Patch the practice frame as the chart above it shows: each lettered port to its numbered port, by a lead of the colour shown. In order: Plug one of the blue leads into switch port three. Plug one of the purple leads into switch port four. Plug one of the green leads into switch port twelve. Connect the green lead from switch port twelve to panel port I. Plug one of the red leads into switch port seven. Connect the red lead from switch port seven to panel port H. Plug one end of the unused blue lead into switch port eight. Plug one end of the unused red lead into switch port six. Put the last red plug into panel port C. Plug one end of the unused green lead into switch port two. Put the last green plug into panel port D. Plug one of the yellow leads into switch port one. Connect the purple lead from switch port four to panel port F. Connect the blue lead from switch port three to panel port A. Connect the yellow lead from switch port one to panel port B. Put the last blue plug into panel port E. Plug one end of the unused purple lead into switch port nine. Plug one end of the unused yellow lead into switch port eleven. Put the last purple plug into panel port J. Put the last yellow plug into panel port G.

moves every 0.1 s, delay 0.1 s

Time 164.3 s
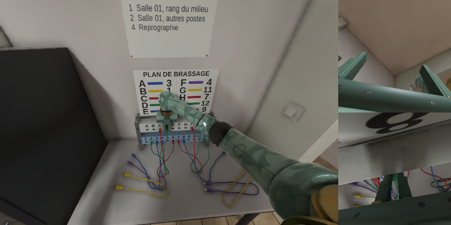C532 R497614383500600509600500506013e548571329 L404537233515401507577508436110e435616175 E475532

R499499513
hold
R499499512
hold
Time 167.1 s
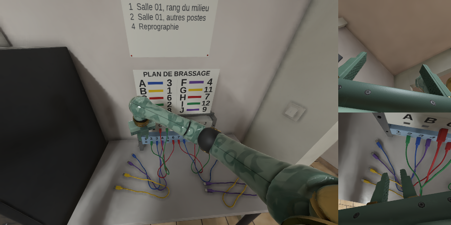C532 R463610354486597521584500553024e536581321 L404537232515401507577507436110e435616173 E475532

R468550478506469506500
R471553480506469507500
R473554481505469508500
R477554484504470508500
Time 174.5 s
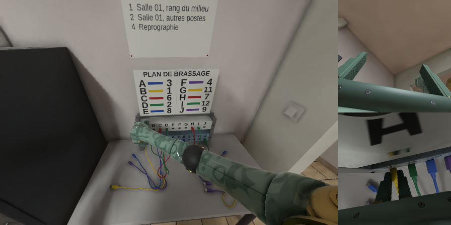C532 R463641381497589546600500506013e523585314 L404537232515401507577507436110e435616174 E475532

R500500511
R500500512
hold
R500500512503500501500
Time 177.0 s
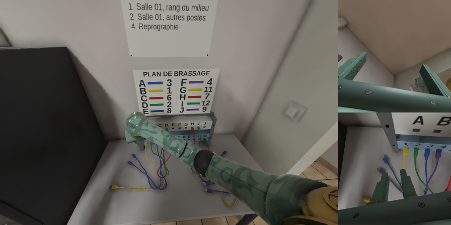C532 R457618359479589541589500546024e534592313 L404537232515401507577507436110e435616173 E475532

R473555496499473500500
R473556496500473500500
R476554496500475500500
R479550497500477500500
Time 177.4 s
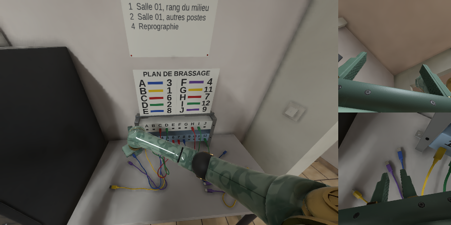C532 R446641358466589529565500576024e531593311 L404537232515401507577507436110e435616173 E475532

R487540498500483501500
R494527499500490501500
R498514499
R500504500500499500500
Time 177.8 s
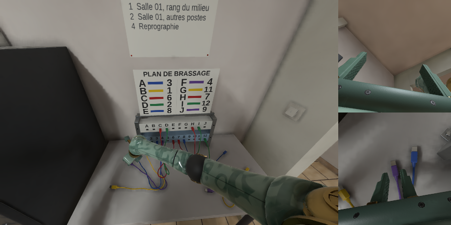C532 R443654357461589523551500586024e526593309 L404537232515401507577507436110e435616173 E475532

R500500500
hold
hold
R499502500
R498504500500501500500
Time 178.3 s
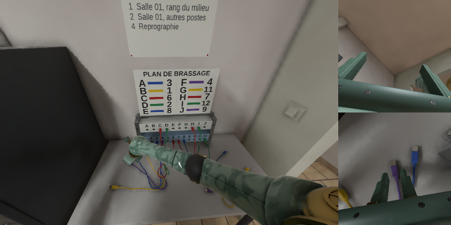C532 R442654357461589523551500586024e525593309 L404537232515401507577507436110e435616173 E475532

R498505500
R499504500500501500500
R500504501
R499505501500501500500
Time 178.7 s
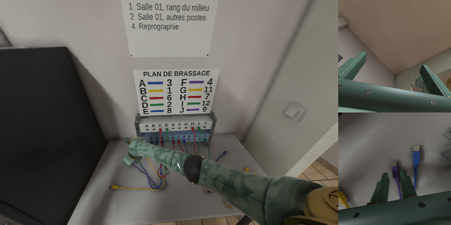C532 R442656357462589523552500585024e524593308 L404537232515401507577507436110e435616173 E475532

R498505501
R498504500
R499504500
R500504501
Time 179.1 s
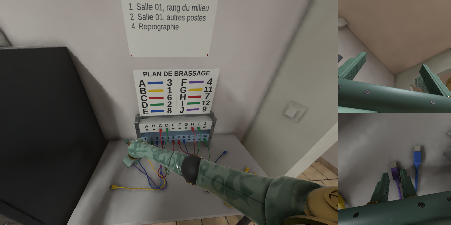C532 R441659358462590523553500585024e522592307 L404537232515401507577507436110e435616173 E475532

R500504501
R499504500
hold
hold
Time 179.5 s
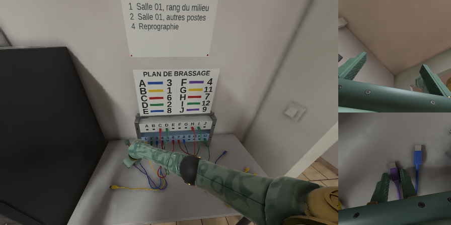C532 R441660358462590523553500585024e520592307 L404537232515401507577507436110e435616173 E475532

hold
R501500500500500500476
hold
hold
hold
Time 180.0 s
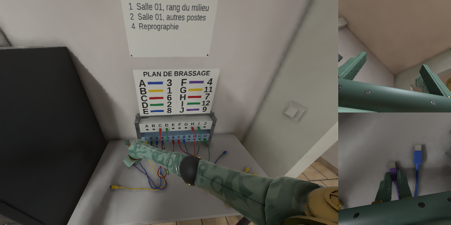C532 R441660358462590523553500585013e520592307 L404537232515401507577507436110e435616173 E475532

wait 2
R500489499
R500476497501500501500
R501461493501500502500
R502452489501500502500e523502510
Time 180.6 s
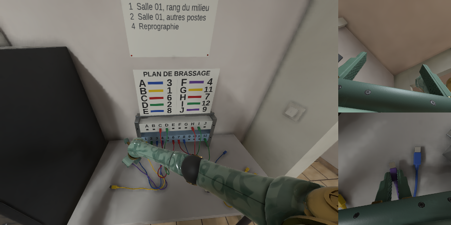C532 R441654357461589524553500585013e526593308 L404537232515401507577507436110e435616173 E475532

R503448485501500502500e521499510
R504448483502501502500
R506448481502504503500
R509448480501508503500
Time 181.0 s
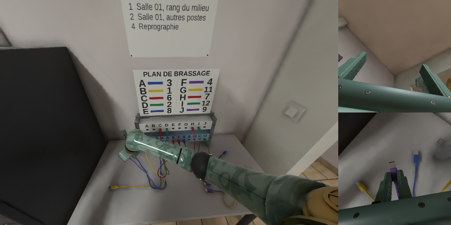C532 R442635352459587527554500584013e532593311 L404537232515401507577507436110e435616173 E475532

R512449481501513503500
R516449483502517503500
R522451487502519502500
R528455492502519501500
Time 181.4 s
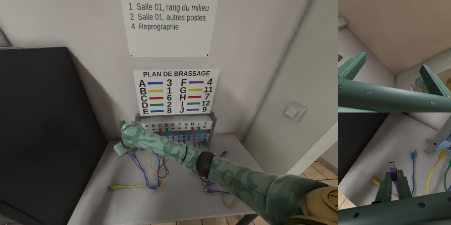C532 R448610343460584538570501571013e535594312 L404537232515401507577507436110e435616173 E475532

R536461501501520501500
R543468508500520500500
R548477515500520500500e517494510
R549485520500519499500e531483520
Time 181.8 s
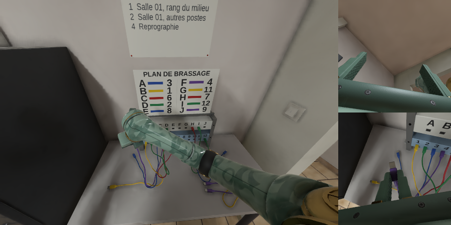C532 R464595344471583549587501549013e539592315 L404537232515401507577507436110e435616173 E475532

R550492523499519499500e543470527
R550498525497520499500e548463527
R551503526496519499500e548465520
R550508526496517499500e543478509
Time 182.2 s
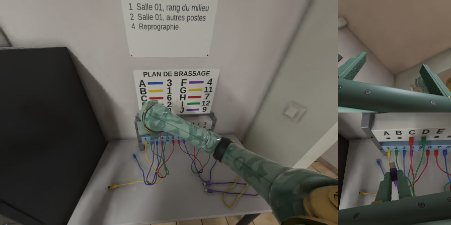C532 R482592353485583554597501526013e554583323 L404537232515401507577507436110e435616173 E475532

R548513525496513499500e538495497
R546518523497509499500e535507490
R543525522497504499500
R539530522497501500500
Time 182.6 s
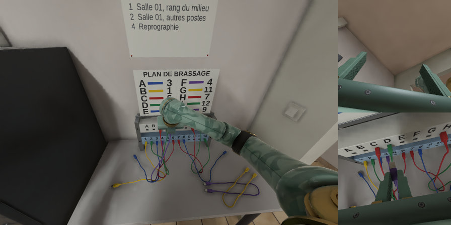C532 R505599364496586551600501506013e574580321 L404537232515401507577507436110e435616173 E475532

R531533525498500500500
R522532527499500500500
R511523525499500499500
R503513520
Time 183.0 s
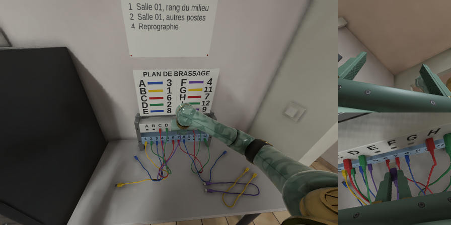C532 R517612375497588547600501505013e580584317 L404537232515401507577507436110e435616173 E475532

R499505511
hold
hold
hold
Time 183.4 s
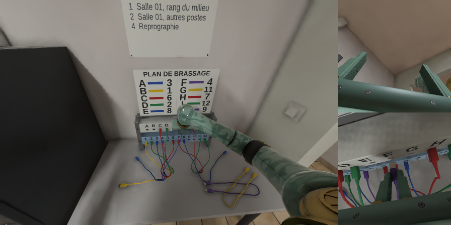C532 R518615379497588547600500505013e579585317 L404537232515401507577507436110e435616173 E475532

hold
hold
R500499501
R500499503499500500500
R500499504
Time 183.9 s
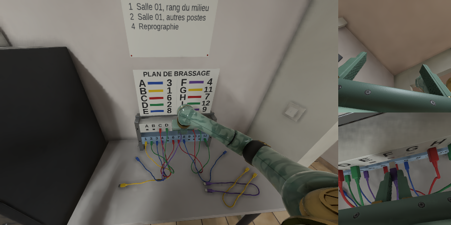C532 R518615379497588547600500506013e579584317 L404537232515401507577507436110e435616173 E475532

R500500503
R500500503
R500499504
R500499505
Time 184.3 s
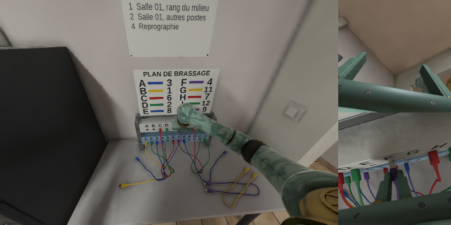C532 R518615381497589546600500505013e578584318 L404537232515401507577507436110e435616173 E475532

R500499505
R500499505
R500499506
R500499507
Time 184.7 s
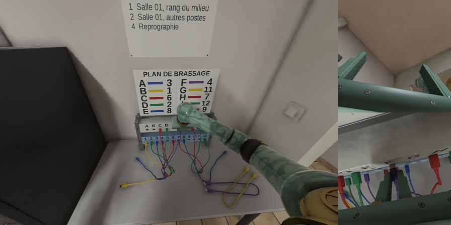C532 R517615383497589546600500506013e577584318 L404537232515401507577507436110e435616174 E475532

R500499507
R500499509
R500500510
R500500510
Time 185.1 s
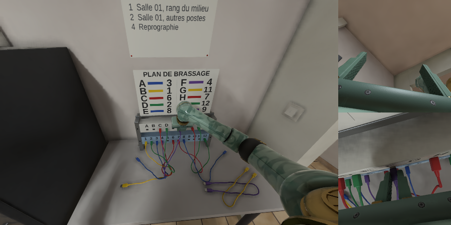C532 R517615384497589545600500506013e576584319 L404537232515401507577507436110e435616174 E475532

R500500510
R500500511502500501500
R500500512
hold
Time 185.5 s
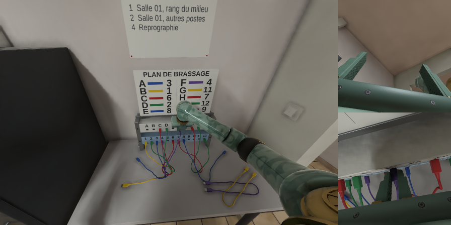C532 R517615386497589545600500506013e575583320 L404537232515401507577508436110e435616175 E475532

hold
R500500505
R501500499
R500500498
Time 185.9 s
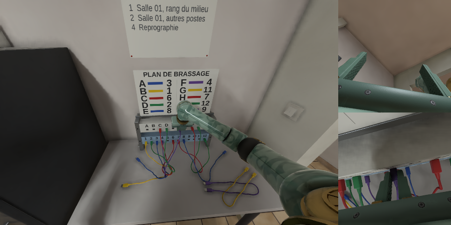C532 R517615385497589545600501506013e576584319 L404537232515401507577507436110e435616174 E475532

R500499498
hold
hold
R500499499500500500511
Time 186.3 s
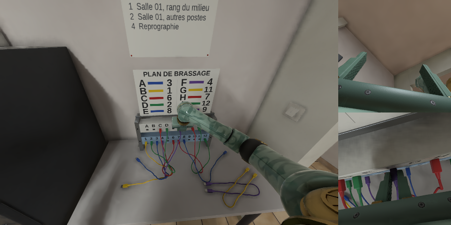C532 R517615384497589546600501506013e577584318 L404537232515401507577507436110e435616173 E475532

R500498498
R500490491500499500500
R501482481500498500500
R498476466500494500500
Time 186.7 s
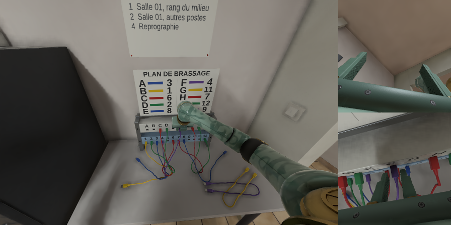C532 R517611380496588546600501507024e579583318 L404537232515401507577507436110e435616173 E475532

R494475453499490499476
R484479448499488499500
R472485450499487500500
R459491458499487500500
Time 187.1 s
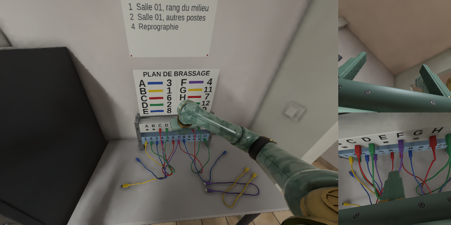C532 R510602360489588545597501523000e582580318 L404537232515401507577507436110e435616174 E475532

R449495468499487499500
R443500478499486499500e452508509
R440504485499486500500e449512503
R440511492499486500500e450514498
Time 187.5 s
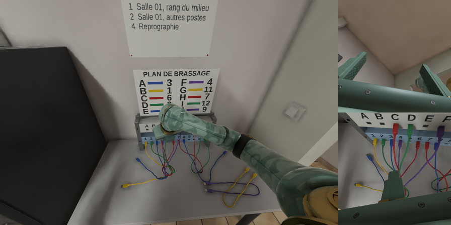C532 R487602350481589541591500542000e564583322 L404537232515401507577507436110e435616173 E475532

R442517498500487501500
R446527503500487501500
R452535508500487500500
R462544512500487500500
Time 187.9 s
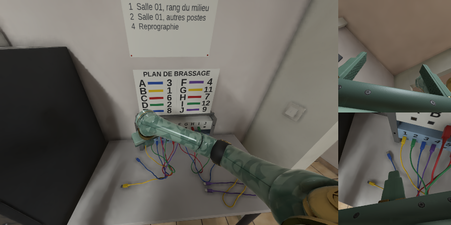C532 R464612351474590536581500559000e546588319 L404537232515401507577507436110e435616173 E475532

R471551515500488501500
R479555518501492501500
R485557519501496501500
R490556517501498501500
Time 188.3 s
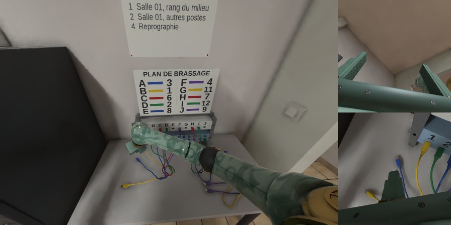C532 R455632357470590532574500568000e540591315 L404537232515401507577507436110e435616173 E475532

R494552515
R498541511
R501529507501500501527
R502515503
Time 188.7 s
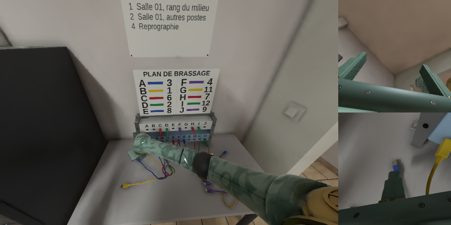C532 R452651363470590532573500569000e533594312 L404537232515401507577507436110e435616173 E475532

R501505501
R500500500500500500500
hold
hold
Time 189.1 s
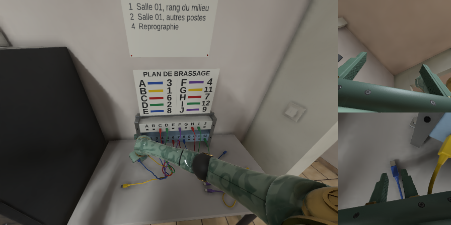C532 R452654363469589533573500569027e533594311 L404537232515401507577507436110e435616173 E475532

hold
R500501500500500500497
R499503501500501500500
R499504501500502500500
R499504501500502500500
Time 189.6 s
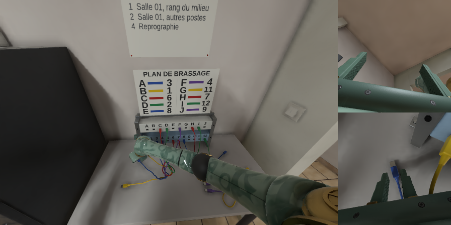C532 R452655363470589533574500568024e531594310 L404537232515401507577507436110e435616173 E475532

R499505500500502500500
R499504500500502500500
R499504501
R499505501
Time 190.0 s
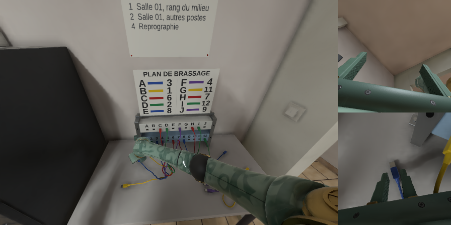C532 R452657364471590534575500566024e530594310 L404537232515401507577507436110e435616173 E475532

R499505501
R500505501
R500504501
R500505500
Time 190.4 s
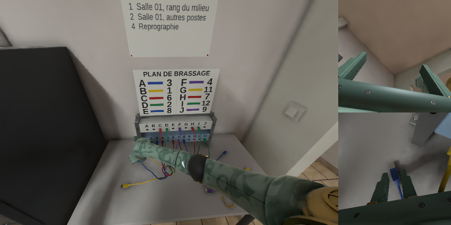C532 R451659364471590534575500566024e528594309 L404537232515401507577507436110e435616173 E475532

hold
hold
R500500500
hold
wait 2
